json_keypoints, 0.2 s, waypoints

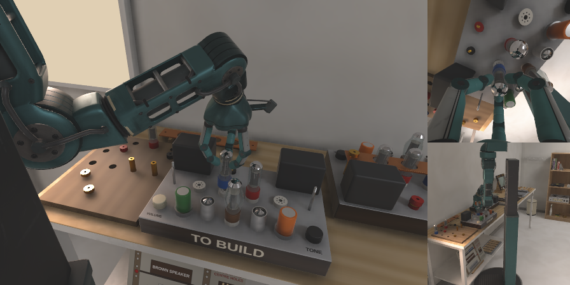R 202 -335 167, 0 -1 -100, -88 48 0, 23, tips 0 -19 152, 18 10 152, -17 10 151. Base. Camera -251 -203 497, 83 -19 -52, -21 -98 2
{"arm": {"points": [202.2, -334.4, 286.6, 220.6, -345.4, 166.6, 183.0, -324.8, 166.6], "thumb": [0.0, -18.8, 151.8], "index": [18.0, 10.4, 151.9], "middle": [-16.9, 9.8, 151.4]}, "base": [0.0, 0.0, 0.000]}

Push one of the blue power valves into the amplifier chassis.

{"arm": {"points": [203.1, -334.5, 285.5, 215.2, -342.0, 165.5, 190.4, -328.4, 165.5], "thumb": [0.0, 1.7, 140.9], "index": [-7.8, -3.9, 134.9], "middle": [7.4, -4.8, 135.2]}}
